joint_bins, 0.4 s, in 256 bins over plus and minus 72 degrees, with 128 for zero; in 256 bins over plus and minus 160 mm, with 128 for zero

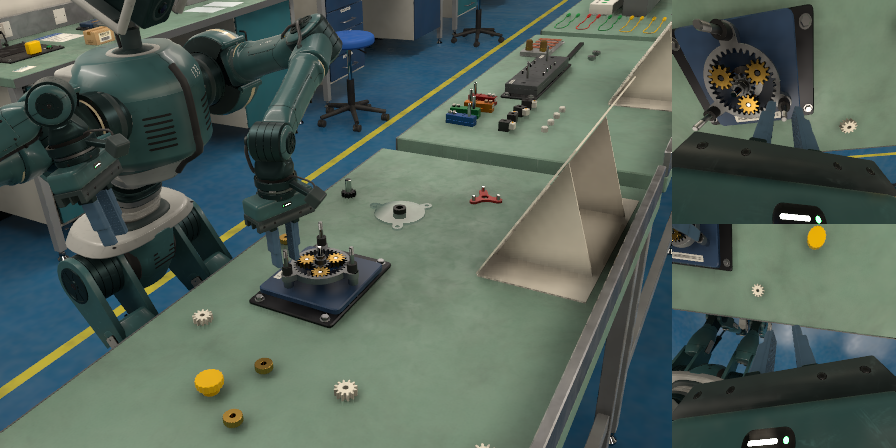R joints 126 95 -92 139 -71 102 28, 277 -328 200, 21 7 -98, 35 -94 0, 24. L joints 110 -9 -113 75 -64 72 55, 428 -112 81, 1 1 -100, -35 -94 -1, 24. Torso joints 355. Base. Camera 1059 -915 669, -48 74 -46, 85 52 -6

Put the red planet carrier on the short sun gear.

128 128 128 128 128 128 128 55 132 129 132 127 131 133 127 55 128 128 128 128
